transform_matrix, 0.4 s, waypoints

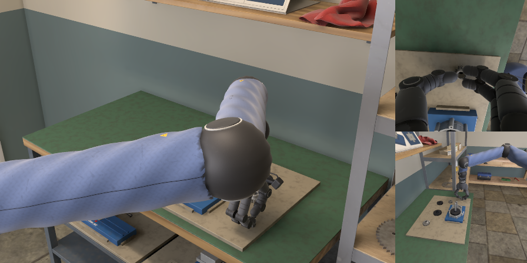R 668 -668 883, 1 -1 -100, -95 30 -1, 9, tips 0 -19 159, 15 12 161, -15 13 161. Base. Camera -302 -960 1659, 81 37 -45, 41 -91 -1
matrix: -0.300 -0.954 0.005 0.668 -0.954 0.300 -0.007 -0.668 0.005 -0.007 -1.000 0.883; gripper: 0.009; thumb: 0.000 -0.019 0.159; index: 0.015 0.012 0.161; middle: -0.015 0.013 0.161
base: 0.000 0.000 0.000

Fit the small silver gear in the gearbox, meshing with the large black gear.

matrix: -0.300 -0.954 0.005 0.679 -0.954 0.299 -0.006 -0.641 0.005 -0.006 -1.000 0.917; gripper: 0.000; thumb: 0.000 -0.013 0.155; index: 0.015 0.007 0.158; middle: -0.015 0.007 0.157
